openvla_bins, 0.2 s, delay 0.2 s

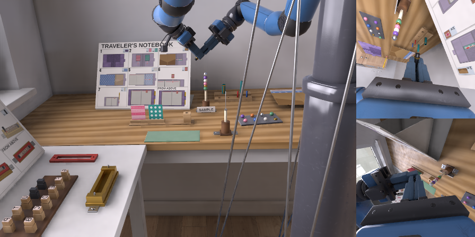R 108 -279 1311, -69 72 9, 69 61 40, 5. L 87 -260 1313, 67 58 47, -28 -38 88, 10. Base. Camera 495, -5 -92 -39

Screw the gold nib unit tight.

128 128 128 70 190 135 0 128 128 128 128 128 128 0 128 128 128
